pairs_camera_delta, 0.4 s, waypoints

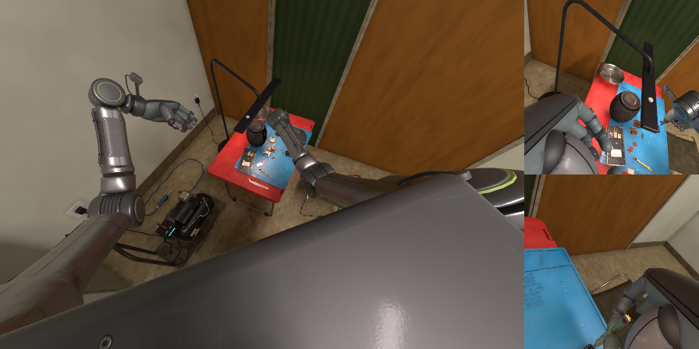R 176 -151 959, 0 52 85, 100 -7 5, 0, tips 22 44 127, 23 65 130, 8 54 74, -12 51 67, -26 50 60. L -252 -174 648, 74 57 35, -8 59 -80, 11, tips 21 -35 128, 21 -76 130, 8 -51 88, -12 -48 78, -26 -46 71. Camera 804, 0 -52 -85

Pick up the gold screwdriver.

R: position x=+0 y=+1 z=+3 grip=+1 thumb thumb_x=+1 thumb_y=+8 thumb_z=-4 index index_x=+1 index_y=-8 index_z=-5 middle middle_x=+0 middle_y=-1 middle_z=+0 ring ring_x=+0 ring_y=+0 ring_z=+0 little little_x=+0 little_y=+0 little_z=+0 | L: position x=+0 y=+0 z=+0 grip=-1 thumb thumb_x=+0 thumb_y=+0 thumb_z=-1 index index_x=+0 index_y=+0 index_z=+0 middle middle_x=+0 middle_y=+0 middle_z=+0 ring ring_x=+0 ring_y=+0 ring_z=+0 little little_x=+0 little_y=+0 little_z=-1
